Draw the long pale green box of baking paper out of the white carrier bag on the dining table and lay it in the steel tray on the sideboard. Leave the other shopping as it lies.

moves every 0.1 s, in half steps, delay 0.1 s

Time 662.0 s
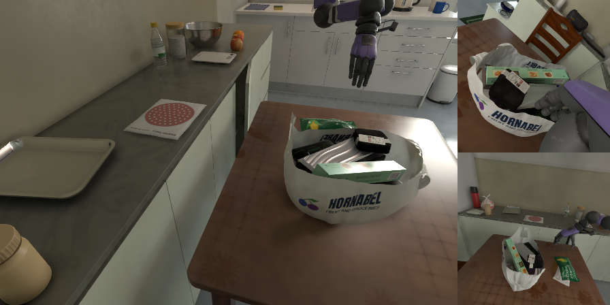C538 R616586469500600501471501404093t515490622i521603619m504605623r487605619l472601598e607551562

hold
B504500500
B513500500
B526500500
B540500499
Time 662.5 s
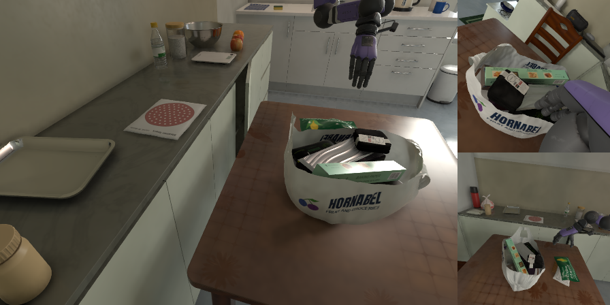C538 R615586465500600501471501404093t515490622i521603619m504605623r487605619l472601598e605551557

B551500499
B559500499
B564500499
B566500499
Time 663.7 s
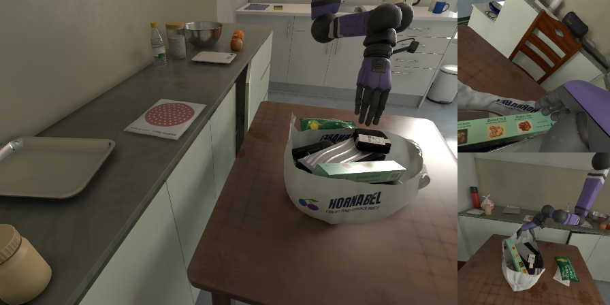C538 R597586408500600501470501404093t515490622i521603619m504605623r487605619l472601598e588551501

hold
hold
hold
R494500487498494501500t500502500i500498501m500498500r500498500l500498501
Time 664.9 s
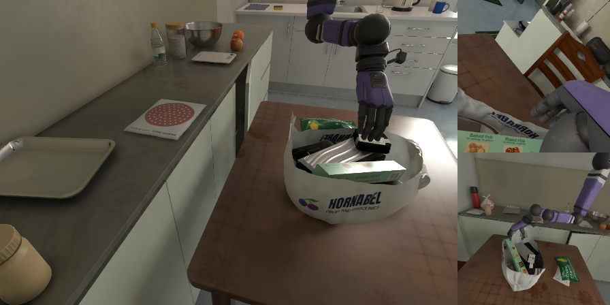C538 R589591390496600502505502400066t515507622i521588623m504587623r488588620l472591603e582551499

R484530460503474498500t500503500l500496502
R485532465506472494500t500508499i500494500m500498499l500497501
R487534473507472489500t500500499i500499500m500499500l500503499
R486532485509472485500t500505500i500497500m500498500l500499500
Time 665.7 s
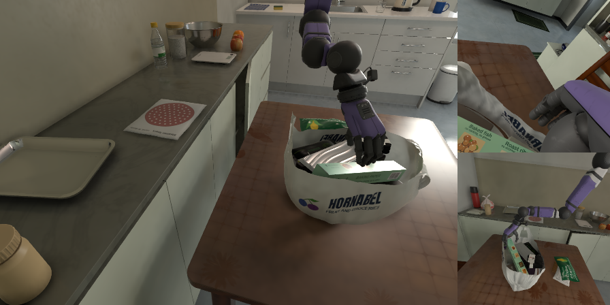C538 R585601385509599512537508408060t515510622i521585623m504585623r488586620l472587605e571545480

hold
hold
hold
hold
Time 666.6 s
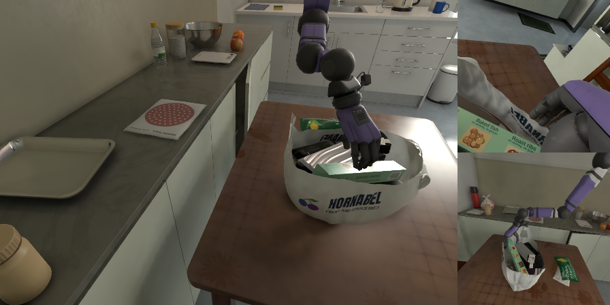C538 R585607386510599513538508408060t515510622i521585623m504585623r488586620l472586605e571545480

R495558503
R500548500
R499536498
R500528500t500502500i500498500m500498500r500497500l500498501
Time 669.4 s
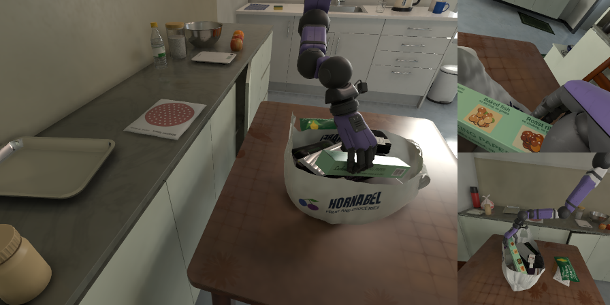C538 R581607383507599511538507408043t517519622i521577623m504577622r487576619l472575607e570545479

R436430474494508502500
R434420473489514498500
R436414474483520492500
R441416478481524488500
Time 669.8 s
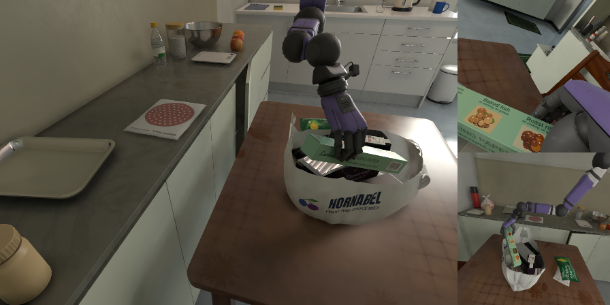C538 R568591378508600502529499404043t516519622i521577623m504577622r487576619l473576607e565543477

R448420481480526487500
R454426484480526484500
R459434488479526482500
R463440490480524484500
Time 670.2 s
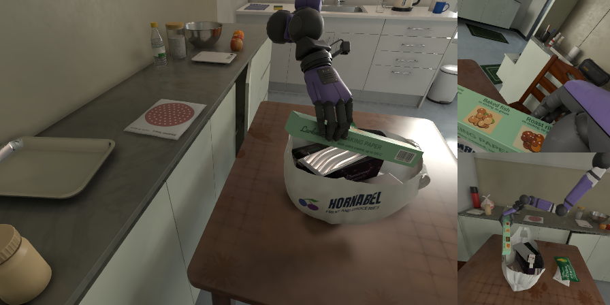C538 R558575374517597484510482402043t516519622i521577623m504577622r487576619l473576607e562544480

R468450494484522486500t499528491m501493499l499499501
R475458494488516489500
R483470496489512490500
R492482498
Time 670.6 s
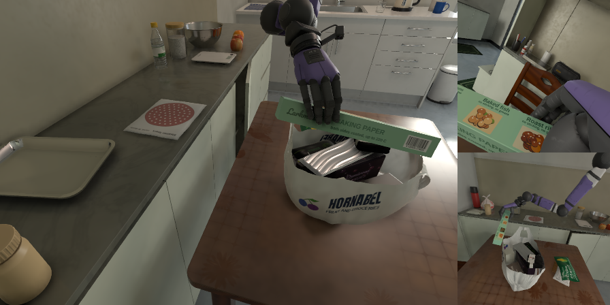C538 R553566372522593472495472404043t516519622i521576623m504577623r487576619l472578607e561545483

R496494500498502497500
hold
R500500500
hold
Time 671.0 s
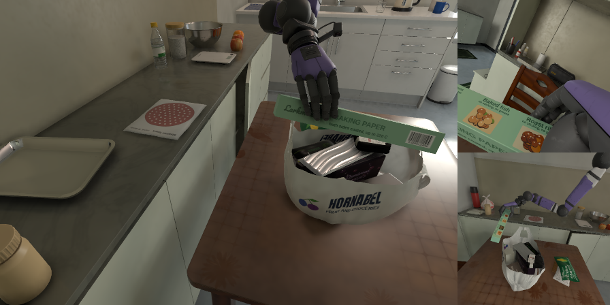C538 R552565372523593471494472404043t516519622i521576623m504577623r487576619l472577607e561545483

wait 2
B504501493
B512501482
Ri500485497r501497500l502498500 B523500469
B532500457
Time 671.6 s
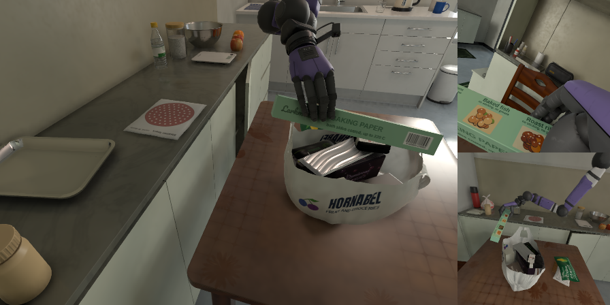C538 R547565370522593470491472405043t516519622i521576623m504577623r487576619l472577607e559545480

B540502445
Ri500485498m500493498l500499500 B547505436
Rl500497501 B553507429
B556510424
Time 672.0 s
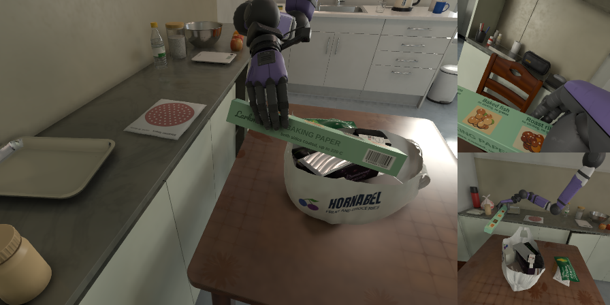C538 R519565361517593467475472407043t515519622i521576623m504577623r488577620l473577607e548545466

B557514421
Rl500499500 B557517421
B554519423
B549521428
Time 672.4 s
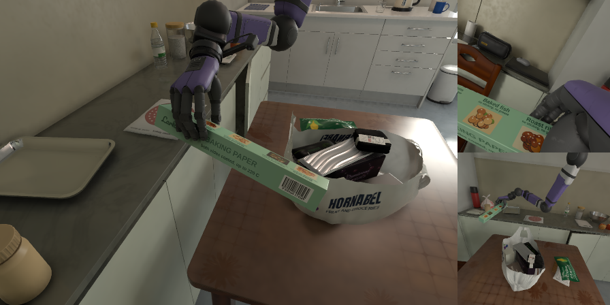C538 R478565353508593464453471417043t515519622i521576623m504576622r488576620l473578607e535545449

B543522435
B537521443
B529518453
B520514465
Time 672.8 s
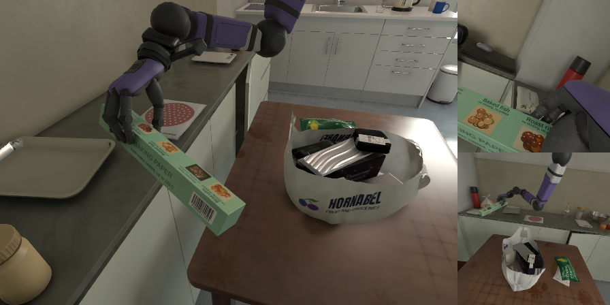C538 R456565352502593463440472425043t515519622i521576623m504576622r488576620l473578607e527545437

B512509478
B505503490
hold
hold
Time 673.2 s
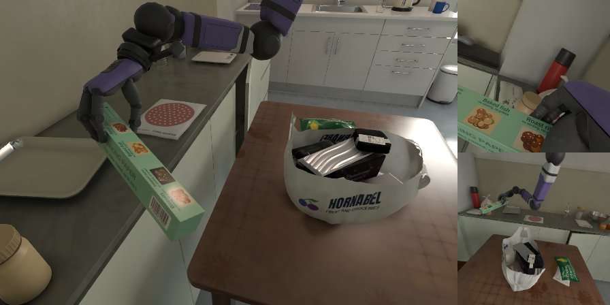C538 R449565353500593463436472429043t515519622i521576623m504576622r488576620l473578607e525545435

hold
hold
hold
R492498503500506500500
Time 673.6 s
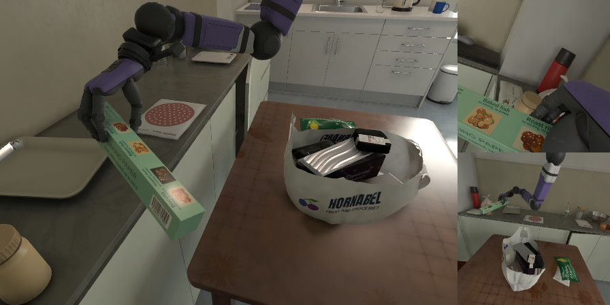C538 R449565353500593463436472429043t515519622i521576623m504576622r488576620l473578607e525545435

R485498507500512500500
R477500512499522498500
R470498516499528498500
R467496523498534497500
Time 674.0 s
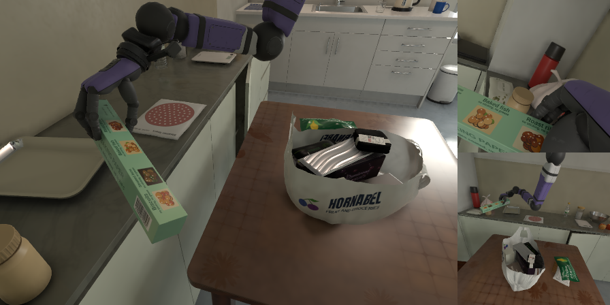C538 R444565355496593463427472438043t515519622i521576623m504576622r488576620l473578607e528546435

R463496528500536496500
R464496532498536494500
R464492530496536493500t500529491r499497500l501500500
R465492531495536492500
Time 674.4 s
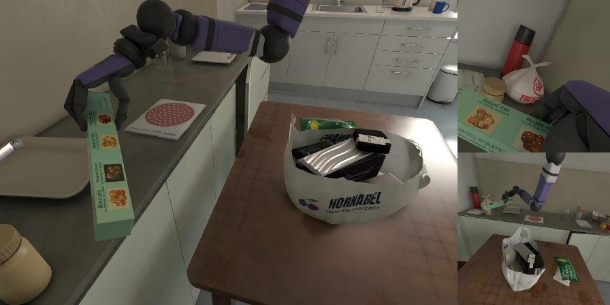C538 R436564363490593464411476462043t515519622i521576623m504577622r488577620l473578607e532547435

R465494531495536492500
R464492532494536490500
R465494531493536488500r500496499l499500500
R464494530491536489500
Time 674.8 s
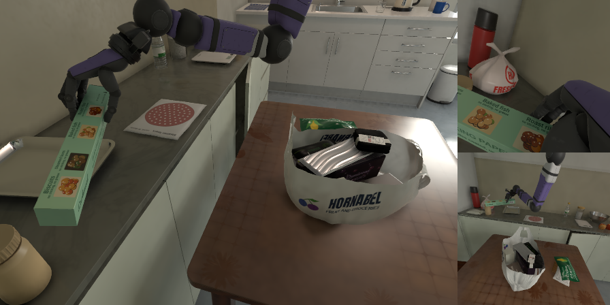C538 R430563369488592463403481484043t515519622i521576623m504577622r487577620l473579607e532547433

R466496529491534489500
R466496529491534489500
R462494526491534489500r501497500l500499500
R464498525490534488500
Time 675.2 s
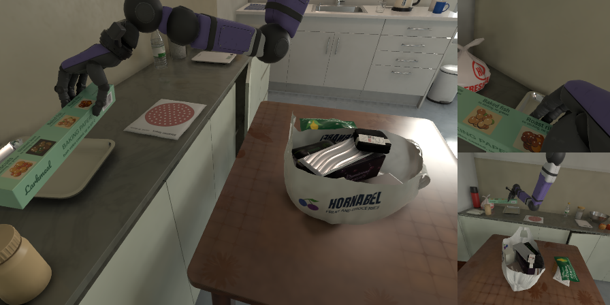C538 R422562375485590459401490513043t515519622i521576623m504577622r487577620l472579607e528545430

R461498525488534489500
R463500524489534490500l500495501
R461500525489534490500
R460500523491534489500
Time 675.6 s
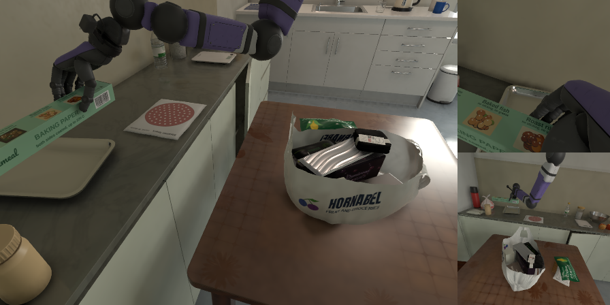C538 R414562380482588456407500537043t515519622i521576623m504577622r488576620l472577607e522541425

R458502524492534491500t501529491l500499500
R457502522495536492500
R458502524495536492500
R456500521497536492500
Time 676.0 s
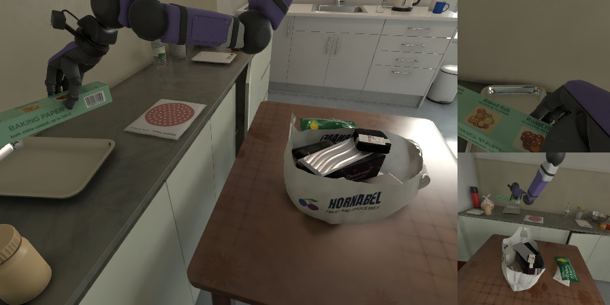C538 R405563385476587457420507560043t516519622i521576623m504577622r488576620l472578607e513535419

R458502524500536493500
R459500526503536493500
R465502527506534494500
R471502525510532494500
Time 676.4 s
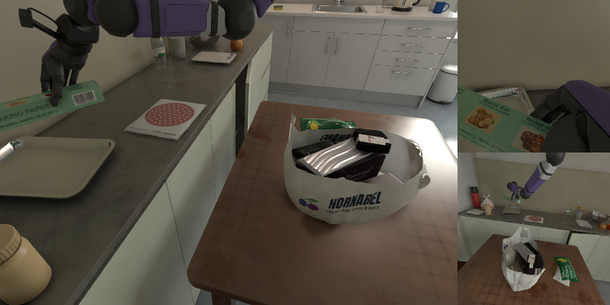C538 R397564391471590467438509578043t516519622i521576623m504577622r488576620l472578607e503524412

R480500524510528494500
R488496519508522495500
R495498515508514497500
hold
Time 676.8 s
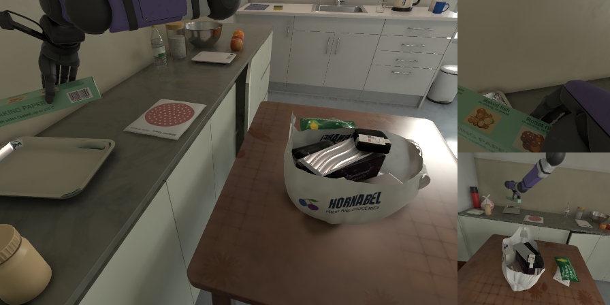C538 R395564395470592476449506586043t516519622i521576623m504577622r488576620l472578607e496513407

R499500503502502499500
hold
hold
R500500500501500502500
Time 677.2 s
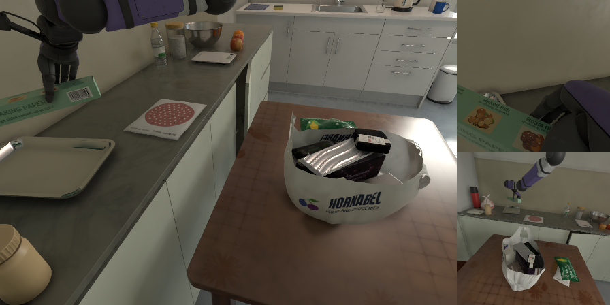C538 R395564396471593477450506587043t516519622i521576623m504577622r488576620l472578607e495512406

R500508500e503512501
R500522500e503526501
R501540502e501540502
R500550500t499529490m501493499r499497500l501499500e501546502
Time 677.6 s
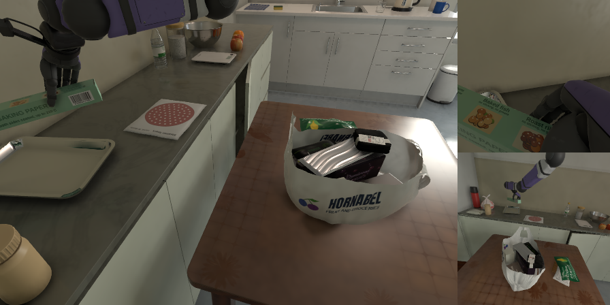C538 R395568396470593478450505587043t516519622i521576623m504577622r488576620l472578607e496516406

R500552500e501548502
R499548498e501546502
R499540498r500496499l501500500e501544502
R500538500e501544502
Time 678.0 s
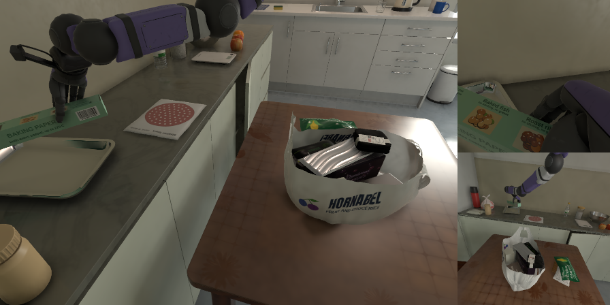C538 R395579396470593478450505587043t515519622i521576623m504577623r487576620l473578607e496526406

R500538500e501544502
R500540500e500544500
R499536498r501497500l499500500e500542500
R499526498e499538498
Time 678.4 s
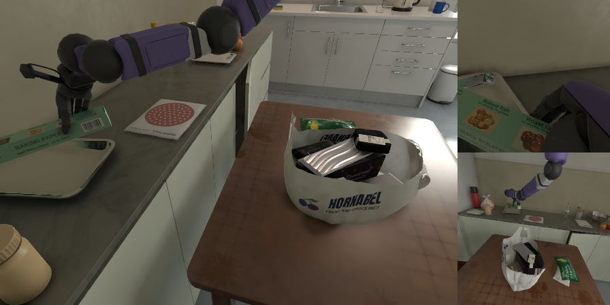C538 R395587396470593478450505587043t515519622i521576623m504577623r487576620l473579607e496535406

hold
hold
hold
hold
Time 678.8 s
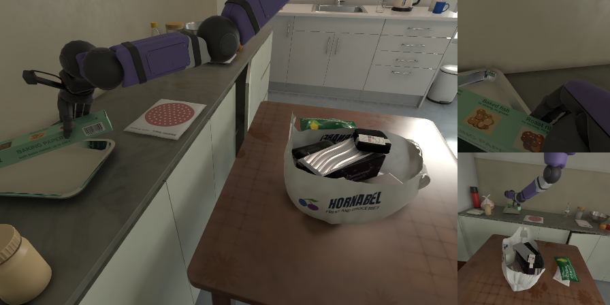C538 R395588395470593477450505587043t515519622i521576623m504577623r488577620l472580607e496537406

hold
R500510496498502501500
R500522488498504501500
R500536486498506501500
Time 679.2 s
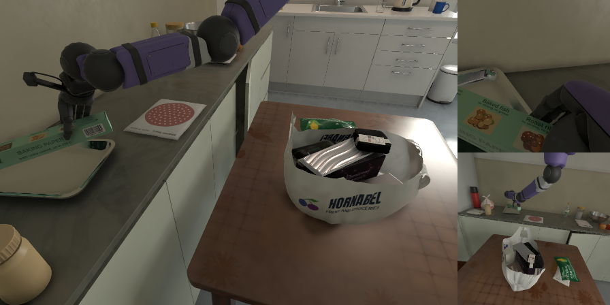C538 R395591395470593477452505587043t515519622i521576623m504577623r488577620l472580607e496537406

R500538488498506504500
R500534496t501529490
R501528497
R499522498
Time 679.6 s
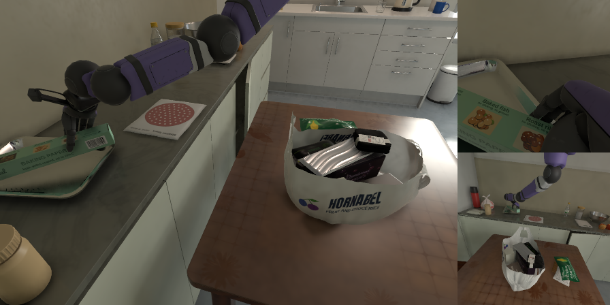C538 R395598393468592478454505589043t515519622i521576623m504577623r488577620l472580607e496536405

R500516500
R498510501
hold
hold
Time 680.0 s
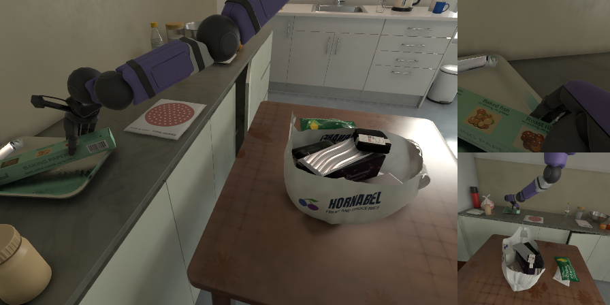C538 R395600393468592478454506589043t516519622i521577623m504577623r488577620l473580607e496536405

R500500500
R500500500500500500500t500522494i499488499m500494499r500497500l500499500
Rt500508499i500496500m500498500r500499500l500499500
Rt500499500i500501500m500501500r500501500l500501500
R500502500t500498500i500502500m500502500r500502500
Rt500497500i500503500m500503500r500504500l500504499
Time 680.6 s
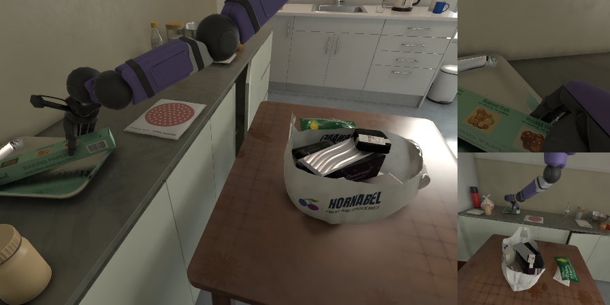C538 R395600393468592478454506589047t516517622i521579623m504579623r488578620l473581607e495536405

Rt500497500i500504500m500504500r500505500l500505499
Rt499487500i500511500m500511500r500511499l500510497
Rt499490500i500509500m500509500
Rm500506500l499505499
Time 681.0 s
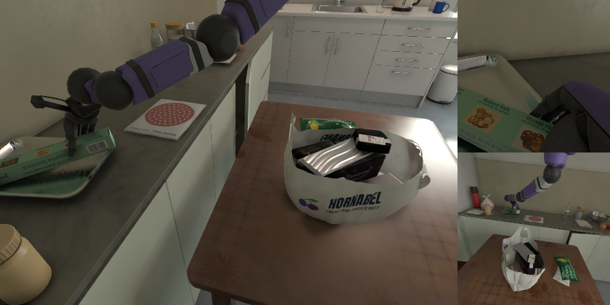C538 R395601393468592478454506589062t515509622i521586623m504586623r487586620l473588605e496536405

Rt500499500i500501500r500502500
R500496500
R500480500500498500500
R501462502497496502500t500496500i500504499m500504500r500504500l500503499
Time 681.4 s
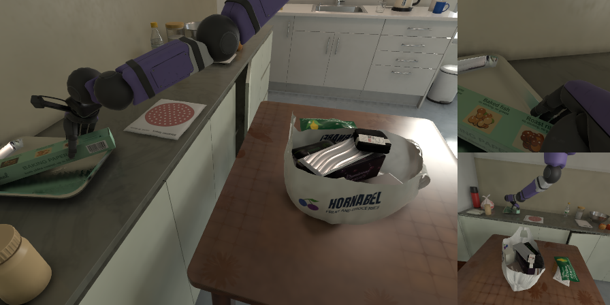C538 R395599393468592477453505588068t515506622i521589623m504589623r487590619l472590604e496537405

R502442503493488504500t500488500i500512497m500513500r500512500l500508496
R506430506492478505500t500487500i500512497m500513500r500510500
R509430506492470510500l500507497
R514440508493466511500r500504500
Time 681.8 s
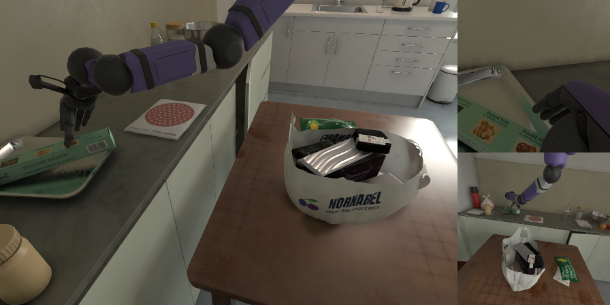C538 R395587393468590469444508582091t515495622i521600620m504601623r487600620l472598601e501546411

R523448509498464511500
R524452511500464512500
R525458510503466512500
R526464512504470514500
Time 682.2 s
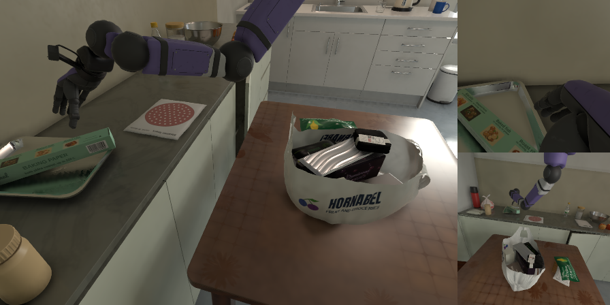C538 R400576395470587460424503565093t515492622i521601620m504602623r487603620l472600599e508556419

R523470509505478511500
R519478507504484507500
R508486502
hold
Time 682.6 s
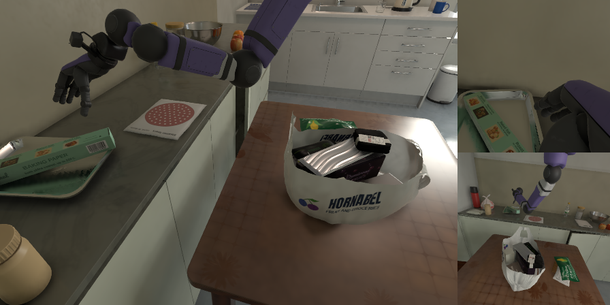C538 R404570396470586459415496552093t515492622i521601620m504602623r487603620l472600599e512560422

hold
hold
hold
hold
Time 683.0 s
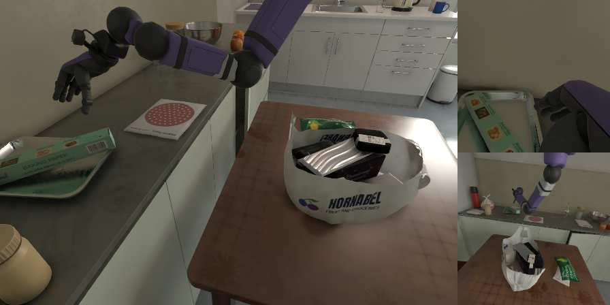C538 R404571396470586458415496553093t515492622i521601620m504602623r487603620l472600599e512560422

hold
hold
hold
hold
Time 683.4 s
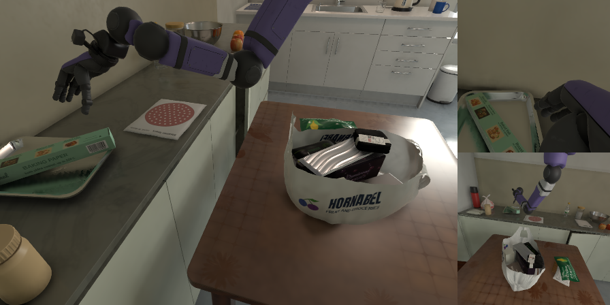C538 R404571396470586458415496553093t515492622i521601620m504602623r487603620l472600599e512560422

done
